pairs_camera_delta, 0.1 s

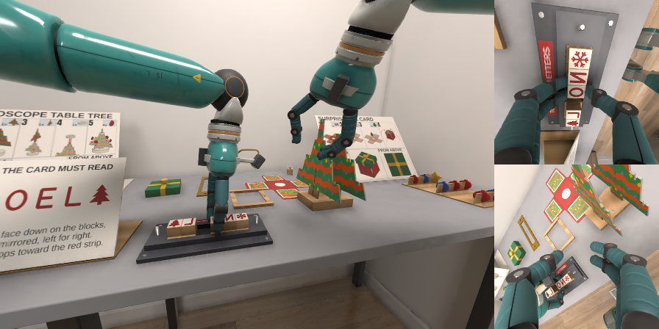R 129 -43 333, -15 70 70, 82 48 -31, 40, tips 0 -29 145, 12 28 146, -12 28 146. L -58 104 317, -10 99 11, 24 13 -96, 22, tips 0 19 146, 12 -20 147, -12 -20 146. Base. Camera 205, 0 -98 -21

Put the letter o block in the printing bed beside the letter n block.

R: position x=+0 y=+0 z=+0 thumb thumb_x=+0 thumb_y=+0 thumb_z=+0 index index_x=+0 index_y=+0 index_z=+0 middle middle_x=+0 middle_y=+0 middle_z=+0 | L: position x=+0 y=+1 z=+0 grip=+3 thumb thumb_x=+0 thumb_y=+2 thumb_z=+0 index index_x=+0 index_y=-2 index_z=+0 middle middle_x=+0 middle_y=-2 middle_z=+0 | base forward=+0 left=+0 turn_left=+0.0
